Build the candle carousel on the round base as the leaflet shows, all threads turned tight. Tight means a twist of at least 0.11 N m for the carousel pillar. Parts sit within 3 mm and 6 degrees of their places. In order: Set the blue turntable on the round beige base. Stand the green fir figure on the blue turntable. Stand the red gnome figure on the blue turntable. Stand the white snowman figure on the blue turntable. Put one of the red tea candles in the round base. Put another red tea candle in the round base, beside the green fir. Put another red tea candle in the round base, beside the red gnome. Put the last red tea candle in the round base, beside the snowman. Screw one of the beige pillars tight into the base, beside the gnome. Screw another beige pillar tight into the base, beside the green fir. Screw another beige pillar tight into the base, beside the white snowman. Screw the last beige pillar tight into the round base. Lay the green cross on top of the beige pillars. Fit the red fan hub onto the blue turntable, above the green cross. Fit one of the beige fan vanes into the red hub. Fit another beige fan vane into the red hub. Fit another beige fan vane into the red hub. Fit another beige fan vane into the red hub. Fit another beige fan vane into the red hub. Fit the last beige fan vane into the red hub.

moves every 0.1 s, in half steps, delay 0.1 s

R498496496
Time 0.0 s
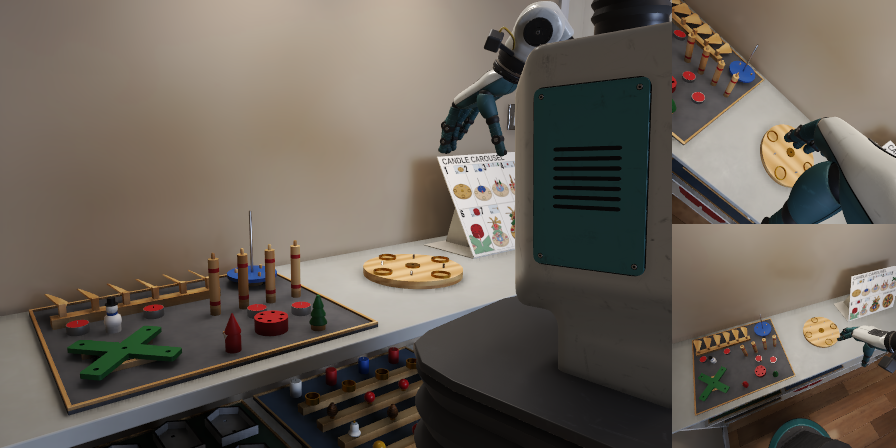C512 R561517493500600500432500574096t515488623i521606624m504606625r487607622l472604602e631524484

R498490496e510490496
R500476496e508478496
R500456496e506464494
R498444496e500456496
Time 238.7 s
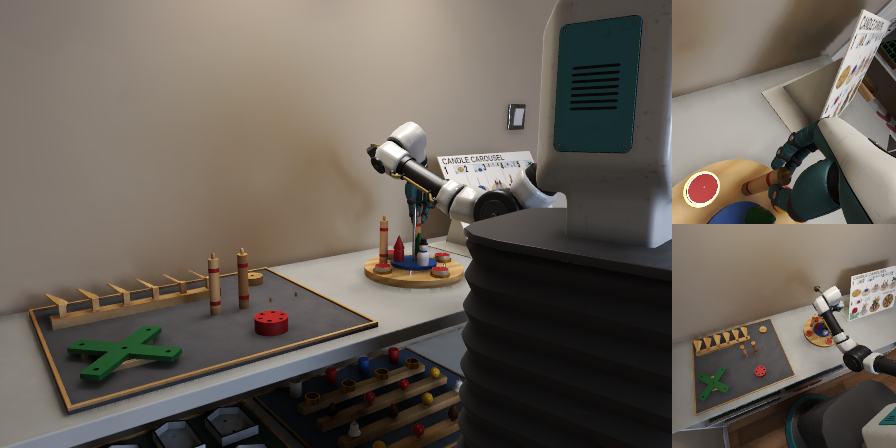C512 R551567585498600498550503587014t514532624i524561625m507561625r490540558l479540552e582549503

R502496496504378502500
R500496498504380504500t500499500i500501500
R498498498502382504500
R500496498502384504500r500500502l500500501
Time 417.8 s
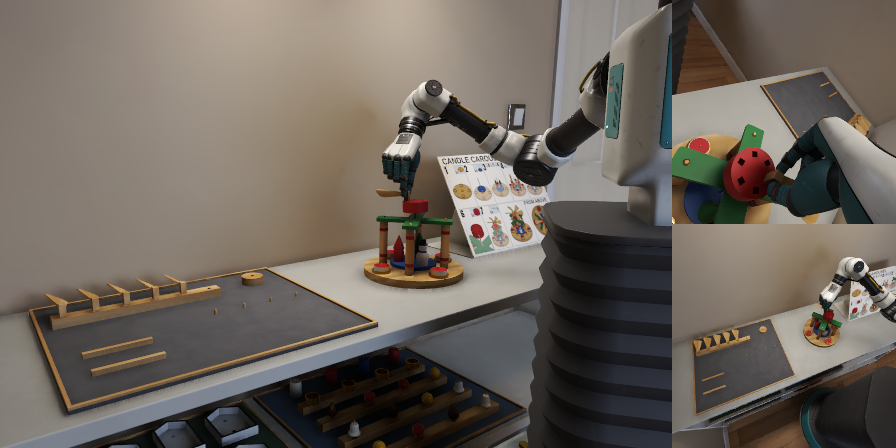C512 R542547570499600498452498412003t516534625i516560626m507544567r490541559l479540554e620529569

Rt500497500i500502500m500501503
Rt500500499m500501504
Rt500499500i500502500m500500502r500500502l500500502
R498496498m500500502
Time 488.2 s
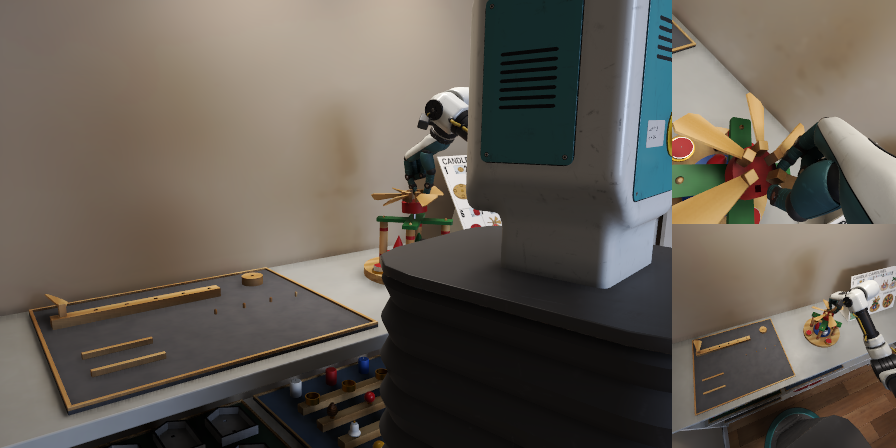C512 R551547570508600504433503574007t515531625i515563626m506544567r490541559l479541554e603536493

R494496500500462502500
R494496500500464500500
R494494500500464500500
R494496500500462500500
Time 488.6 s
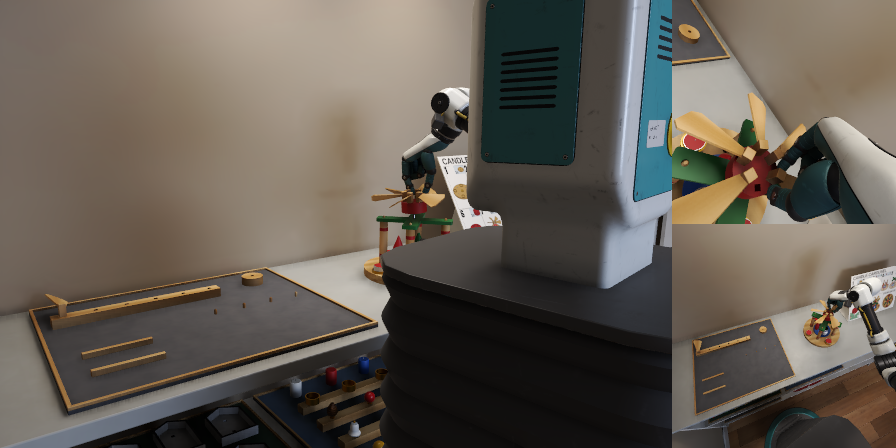C512 R550547571506600505415503552007t515531625i515563626m506544567r490541559l479541554e604533495

R494496500500462500500
R494496500500464500500
R494496498500464500500
R494496498500462500500t500499500m500500501r500500501l500500501
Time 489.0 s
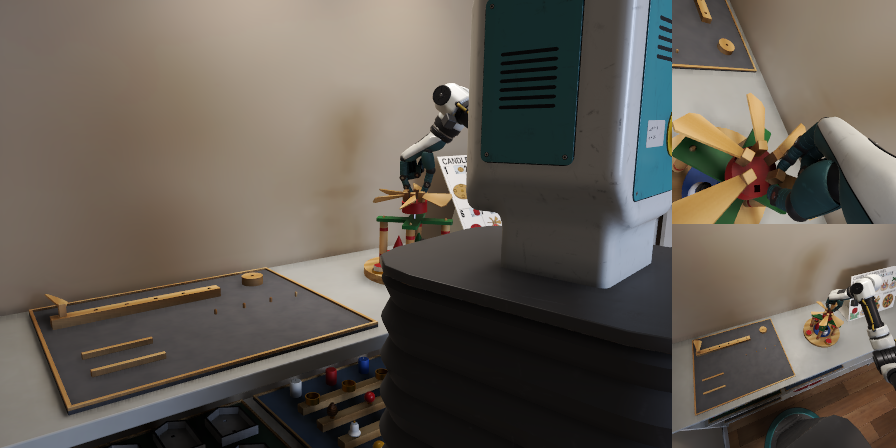C512 R549547572505600506404503529007t515531625i515563626m506544567r490541559l479541554e601530498

R494496498500462500500
R492496498500464502500
R494496496500470500500
R496494496502478500500t500498500i500502500m500500501r500500501l500499501
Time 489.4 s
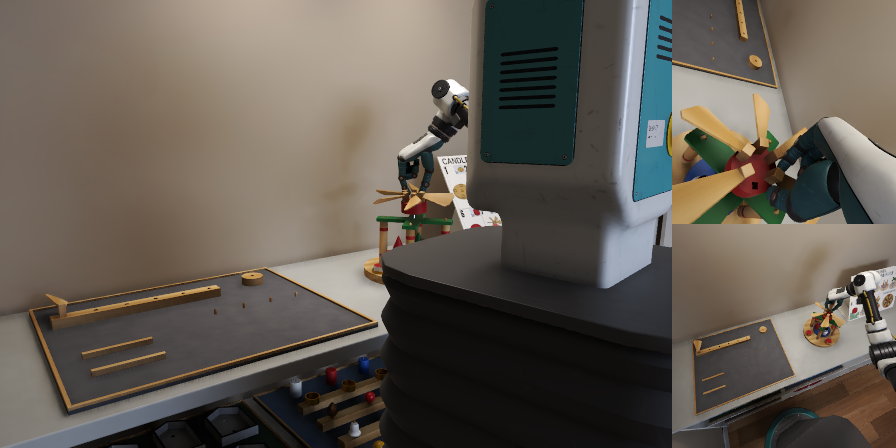C512 R547547572502600507400502504008t515530625i515563626m506544568r490541560l478541555e596526501

R498494500502488500500m500500502r500499503l500500502
R500496502m500500502r500498503l500500502
R500494506m500500502r500499503
R500494506m500500502r500500502l500500502
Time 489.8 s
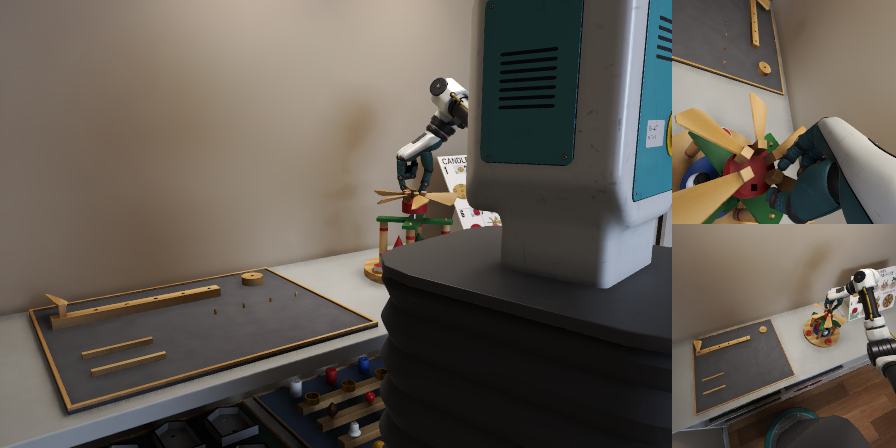C512 R547547573502600508400502496011t515528625i515565626m506544570r490540563l478540557e593524502

Rm500500502r500500502
R500494498m500500502r500500502
Rm500500502l501499501
Rm500500502l501499501
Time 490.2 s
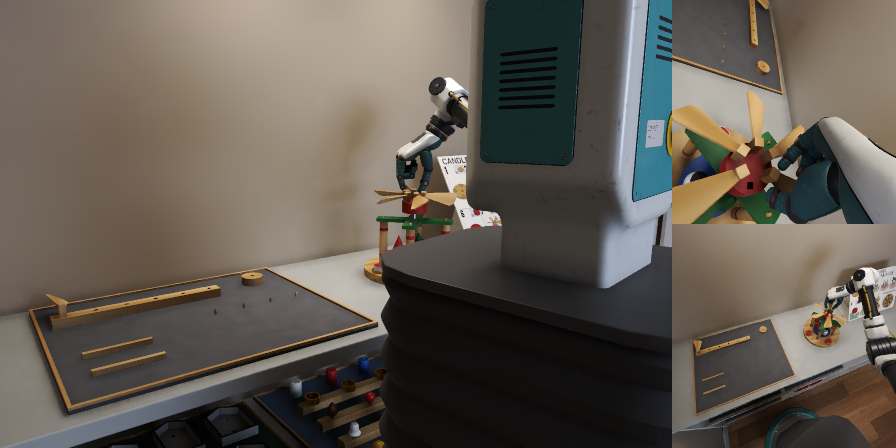C512 R547546574502600508400502496011t515528625i515565626m506544572r490540566l478540558e591523502

Rm500500502
hold
R500494498
R500478496
R500462496t500499500i500501500
R502452496
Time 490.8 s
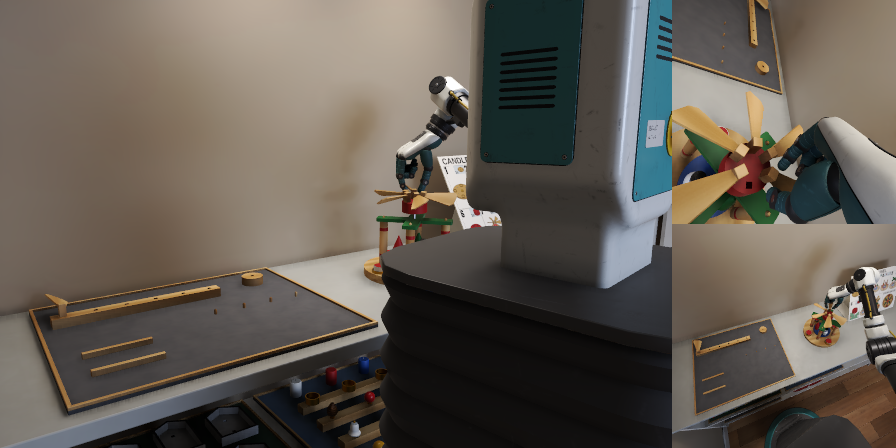C512 R547545574502600508400502496011t515528625i515565626m506544574r490540566l479539559e591523503

R500454496
R500470496
hold
hold
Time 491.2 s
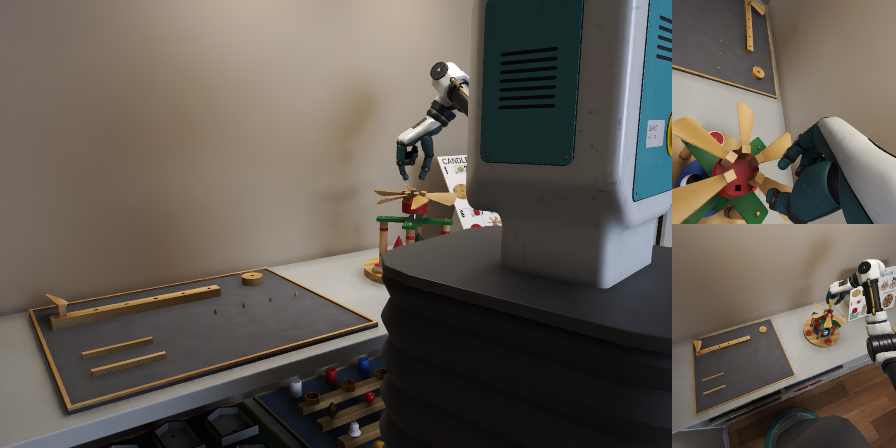C512 R547538574502600508400502496012t515527625i515566626m506544574r490540566l479539559e590520504

hold
hold
B500500502
B502501510
B504502520
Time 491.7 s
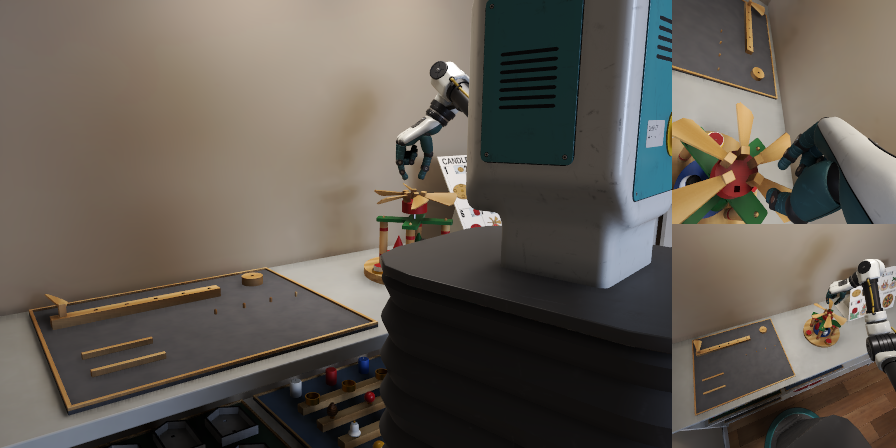C512 R546538574502600508400502496012t515527625i515566626m506544574r490540566l479539559e590520504

B506503531
B508505541
R498496498 B510506550
B511506558
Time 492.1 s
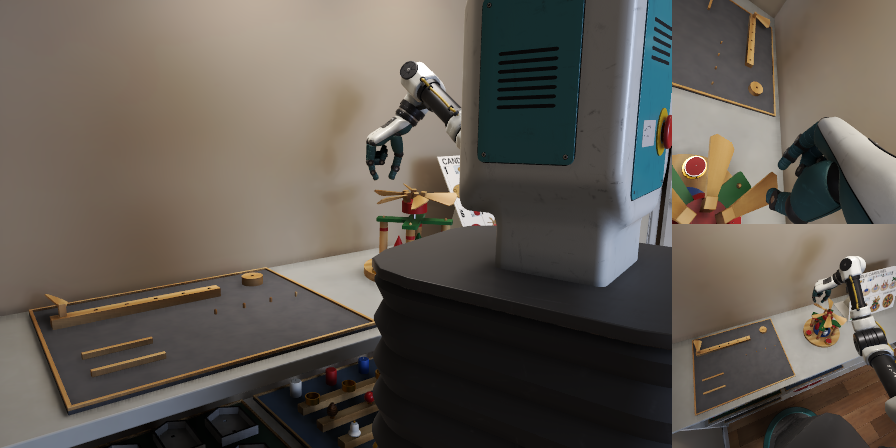C512 R525538573501600508401502486012t515527625i515566626m506544574r490540566l479539559e577520507

B512507566
B514508573
B515509578
B515509580
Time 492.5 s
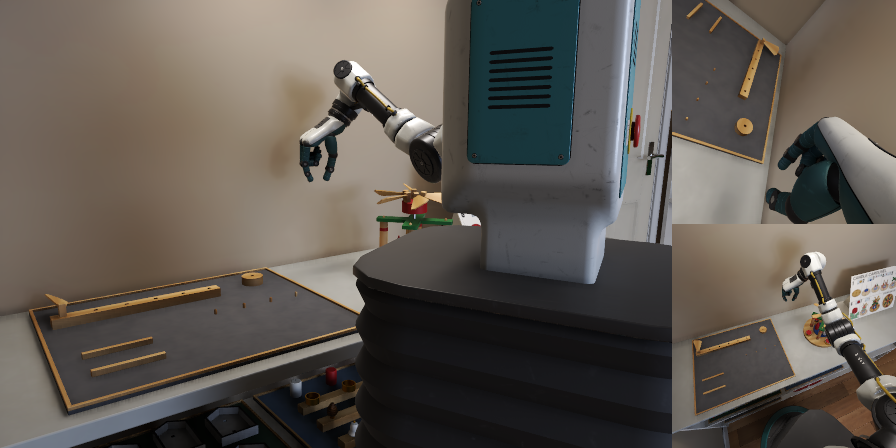C512 R484538564499600508406502466012t515527625i515566626m506544574r490540566l479539559e550520510

B515510581
B515510581
B515509581
B515508577
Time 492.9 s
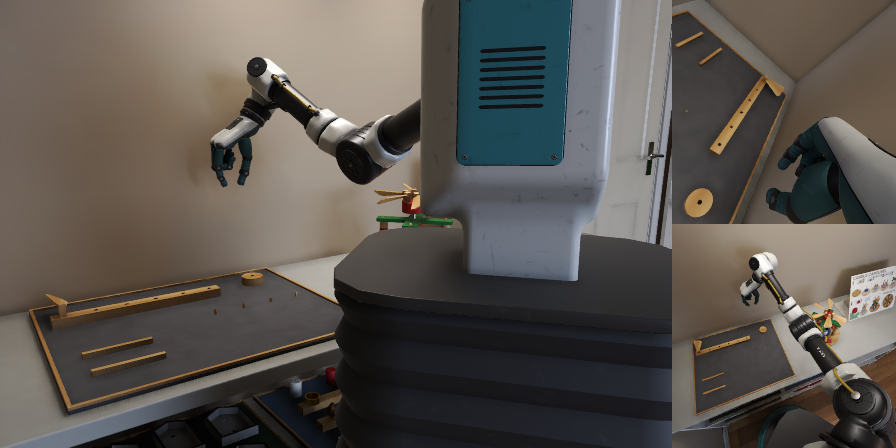C512 R438538542498600508417502445012t515527625i515566626m506544574r490540566l479539559e515520506

B514508572
R502496498500500500500 B513508567
B511507560
B510506551
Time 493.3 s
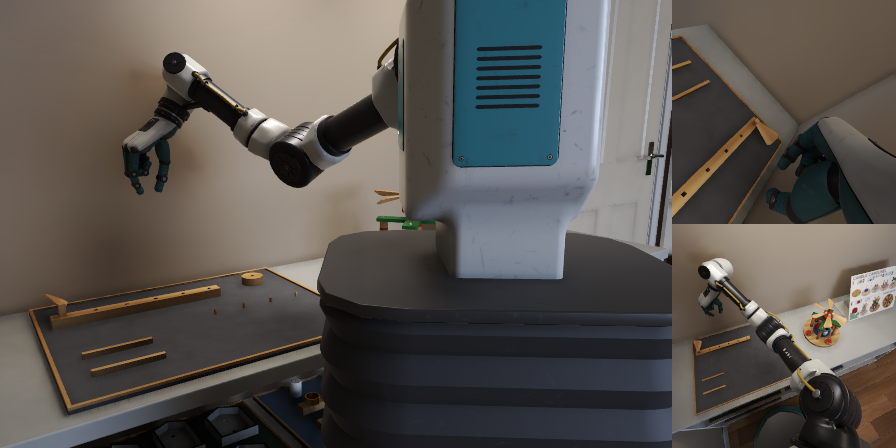C512 R402538516496600507430503428012t515527625i515566626m506544574r490540566l479539559e485520496

R506496498 B508504542
B506503533
B504502522
B502501510
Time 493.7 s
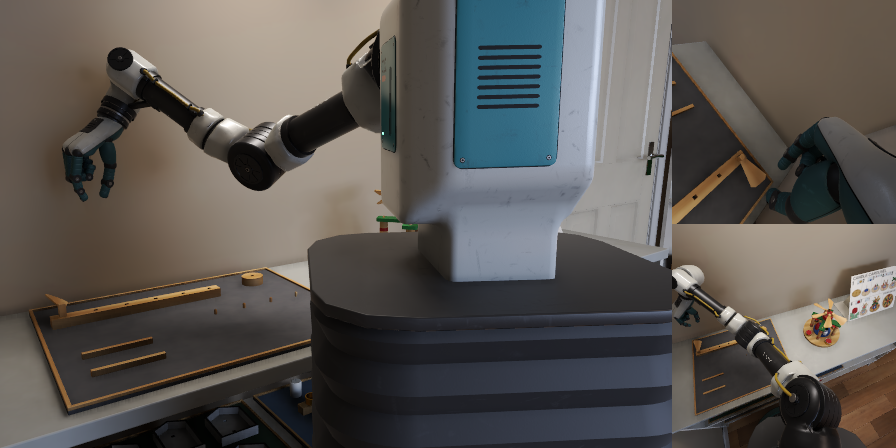C512 R387538499496600507438503421012t515527625i515566626m506544574r490540566l479539559e469520487

hold
hold
hold
hold
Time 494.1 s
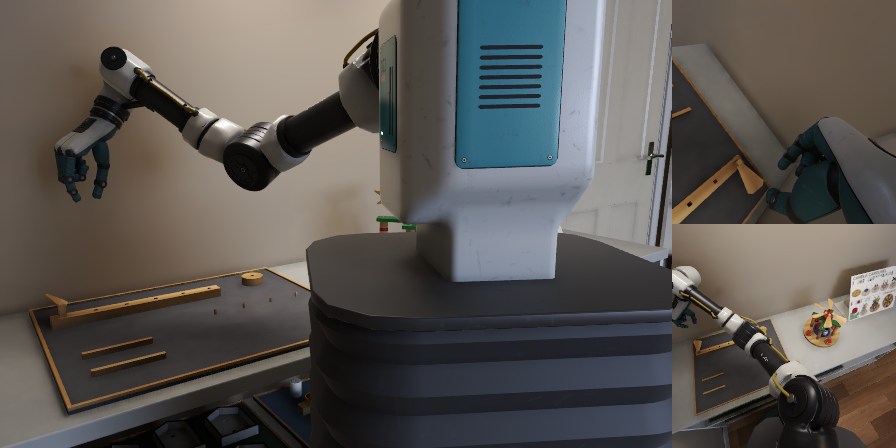C512 R385538496495600507440502420012t515527625i515566626m506544574r490540566l479539559e466520485

R493524488498506498500
R487552481496512498500
R483578473494518496500
R479586471494520498500
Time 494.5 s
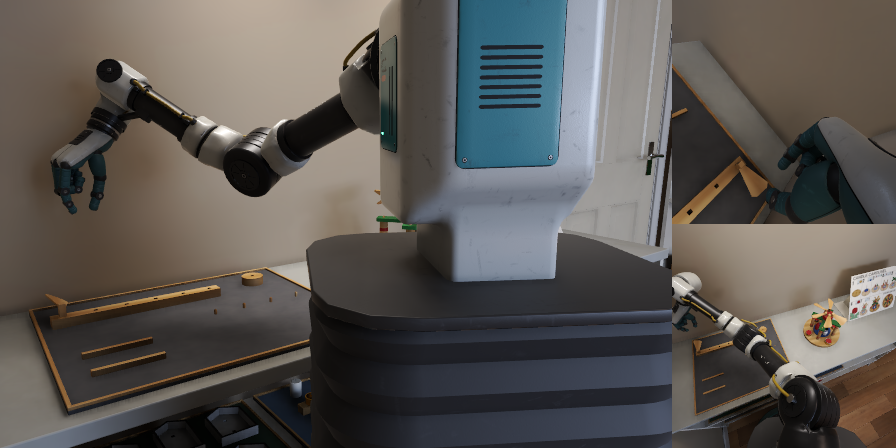C512 R383545494497600505436502423012t515527625i515566626m506544574r490540566l479539559e466522484

R476596469494522496500
R476596467494522496500
R476596467494522496500
R478592469494522498500
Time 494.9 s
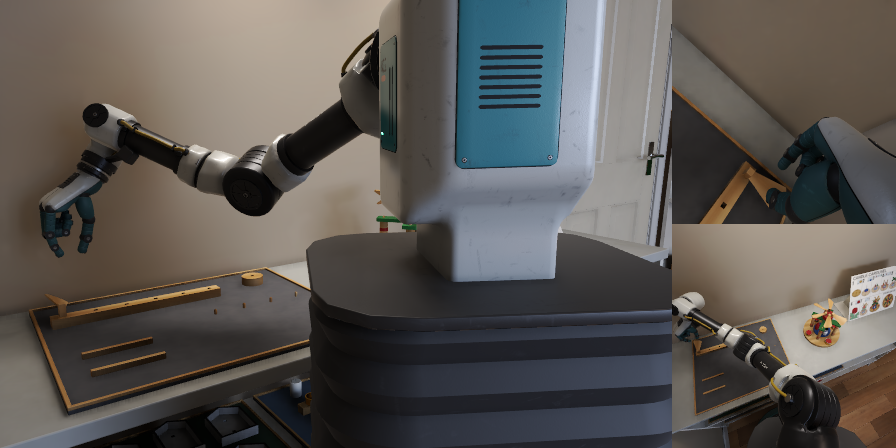C512 R378564488501600500425501434012t515527625i515566626m506544574r490540566l479539559e467529478

R483580477496518498500
R489562483496514500500
R495532488
hold
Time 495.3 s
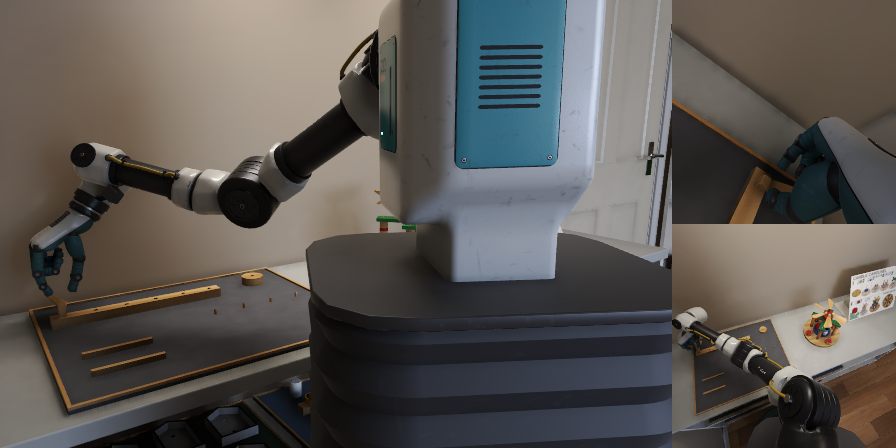C512 R375579484502600497418500442012t515527625i515566626m506544574r490540566l479539559e466533472

R502496498
hold
hold
R502514498502500498500
R502528498t500502500i500498500
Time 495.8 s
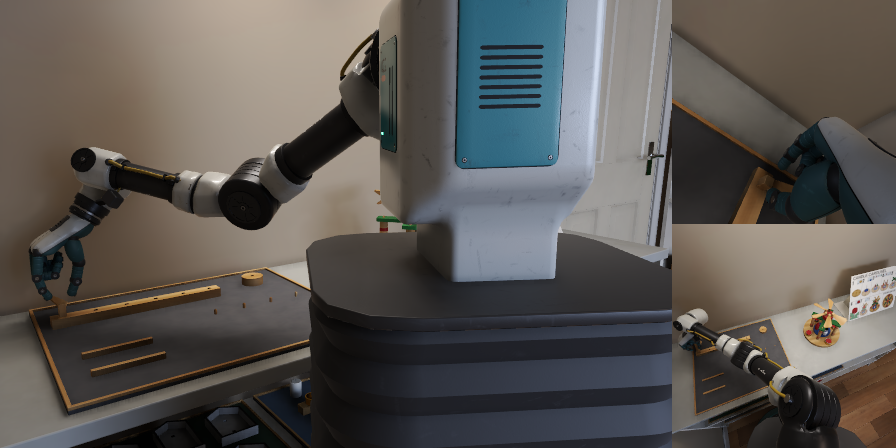C512 R374580483501600496418499443012t515527625i515566626m506544574r490540566l479539559e466534471

R502528498t500507499i500494499m500500499r500501498l500500499
R502512498t500502500i500498500m500499500r500501500l500500501
hold
Rt500498500m500500501r500500501l500500501
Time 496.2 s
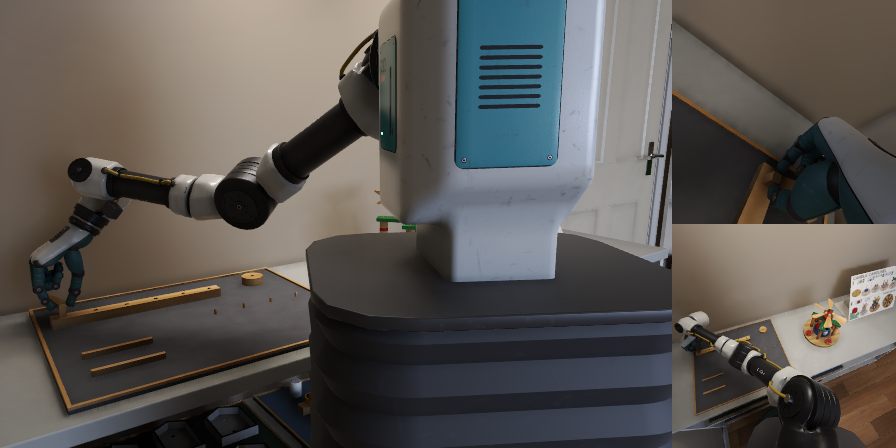C512 R374586483502600497418500443006t515532624i515562625m506544574r490540565l479539559e465533470

hold
Rt500505500i500495500
hold
Rt500505500i500494500
Rt500505500i501494500
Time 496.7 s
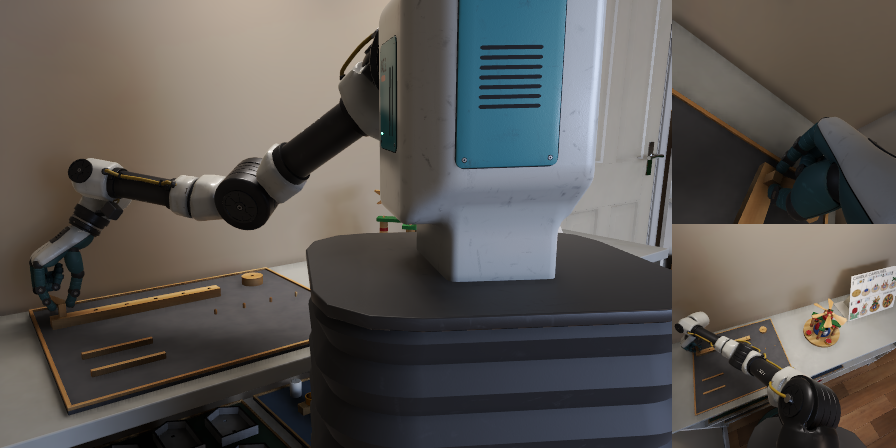C512 R374586483502600497418500443005t515532625i515561626m506544575r490541566l478539560e465534470

Rt501503499i501496499m500500499l500500499
Rt501506498i501494497m500500497r500500497l500500497
Rl501500497
Rt500509498i501492498m500500497r500500497
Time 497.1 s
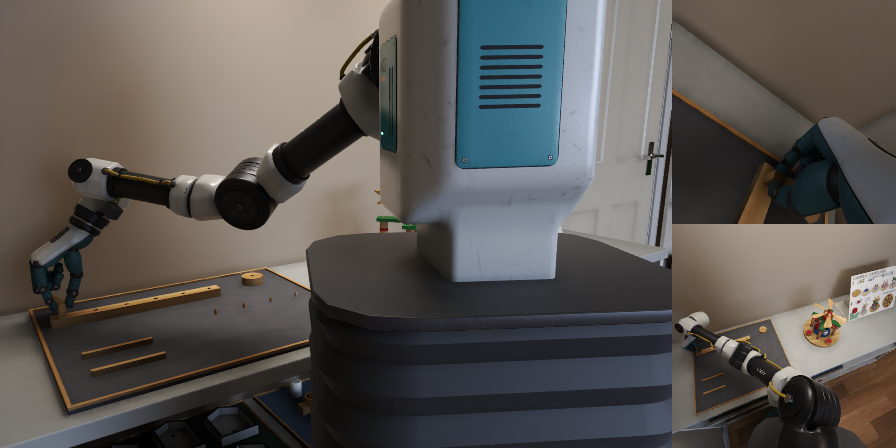C512 R374586483502600497418500443001t515534625i516558626m506544573r490540566l478539559e465534470

Rm500500497r500500497l501501498
Rm500500497r500500497l500500498
hold
Rm500500497r500501498l500501498
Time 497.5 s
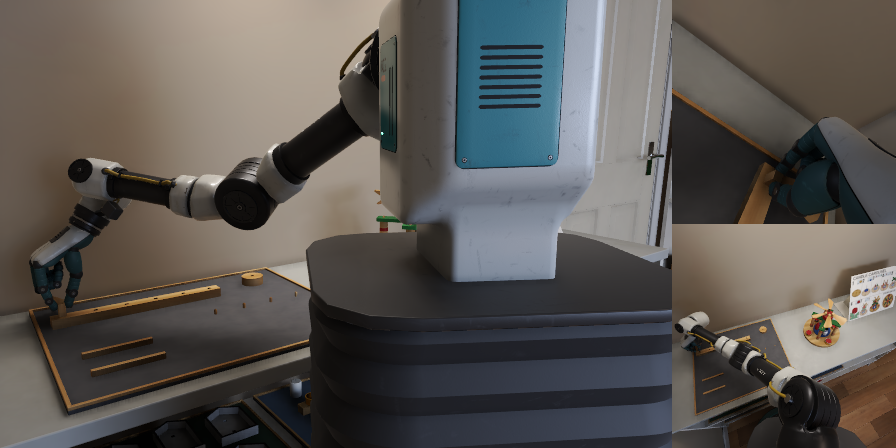C512 R374586483502600497418500443001t515535625i516558626m507544569r490540562l479540556e465534470

R502484498
R504462500
R510436504500508500500
R521416511502522500500
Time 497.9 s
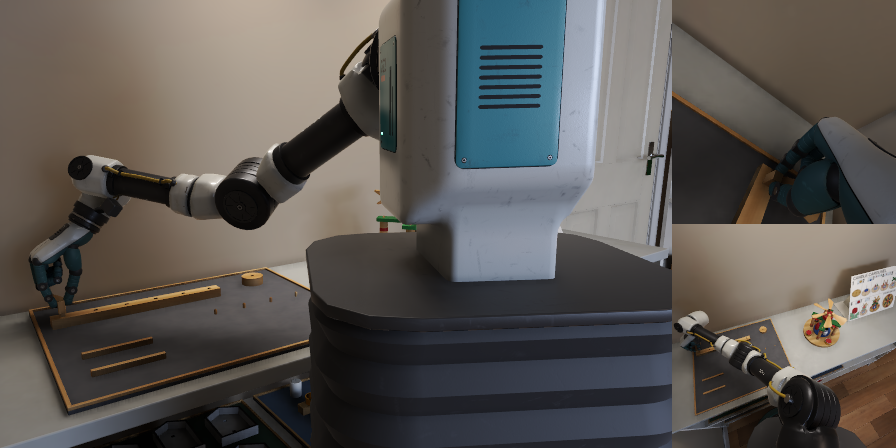C512 R374583483502600497418500443001t515535625i516558626m507544567r490541560l479541554e465534470

R529408517502532500500
R533408520502538500500
R535412522500540500500
R535416520500540500500
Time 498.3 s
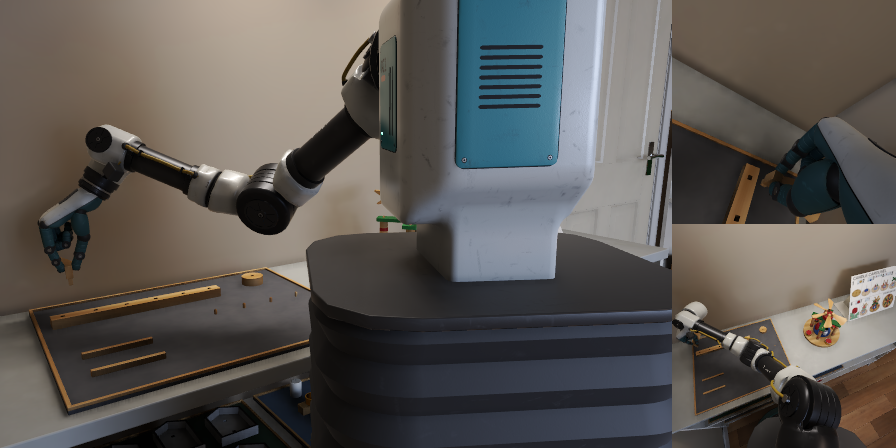C512 R379566487501600498408501460001t515535625i516558626m507544567r490541560l479541554e473537477

R533414520502540500500
R533414520502542500500
R533414520502542500500
R535414522502540500500
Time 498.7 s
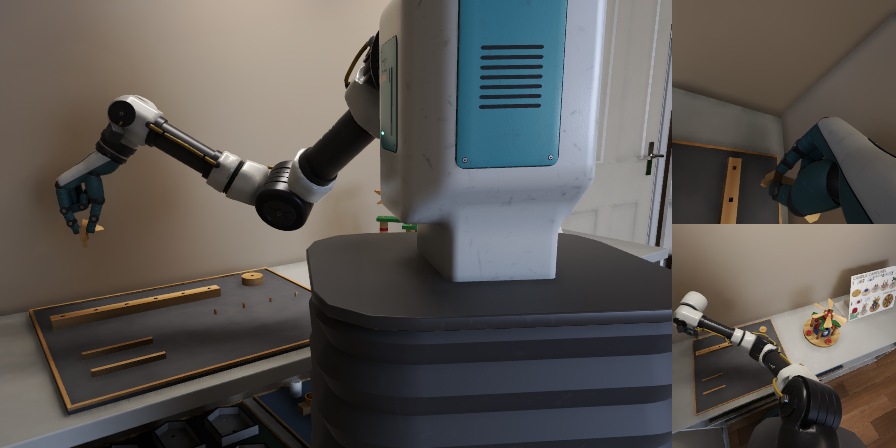C512 R385550492500600499401500487001t514535625i516558626m507544567r490541560l479541554e479536484

R531422520502536500500t502508498r499501499
R527432517500532500500
R519452511500522500500
hold
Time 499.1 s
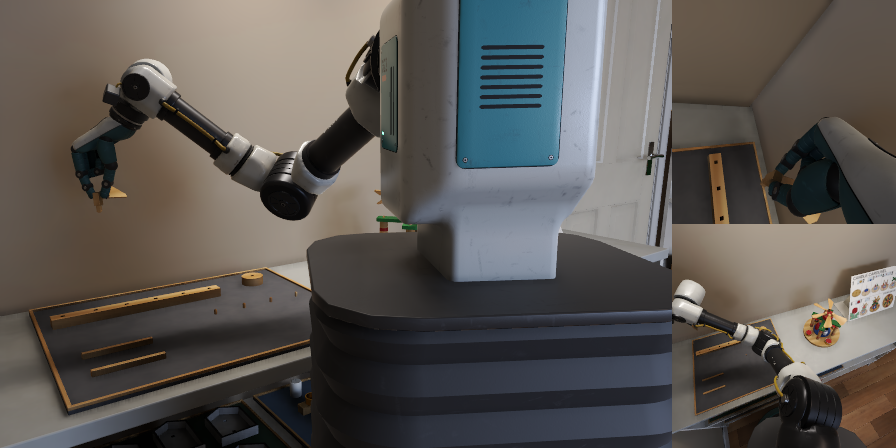C512 R391537496500600500401500511001t515535625i516558626m507544567r490542559l479541554e481533489

R504492500
hold
hold
B500500498
B498499491
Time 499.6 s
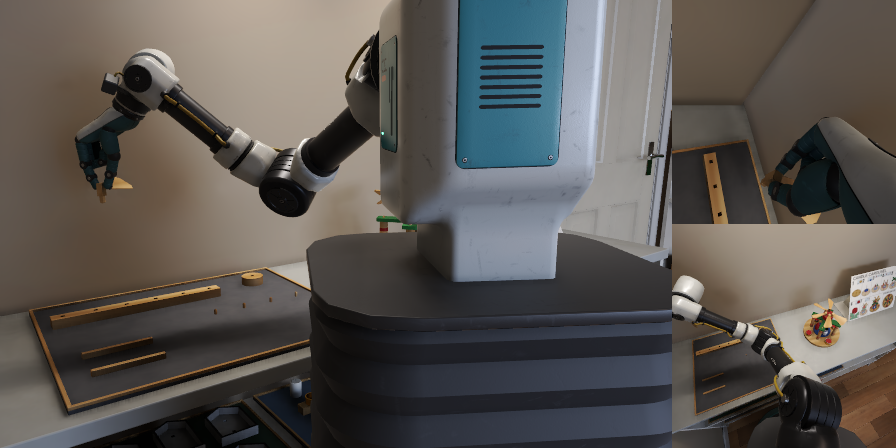C512 R392532497500600500402500517001t515535625i516558626m507544567r490542559l479541554e480532489

B496498480
B494497469
B492496458
B489495449
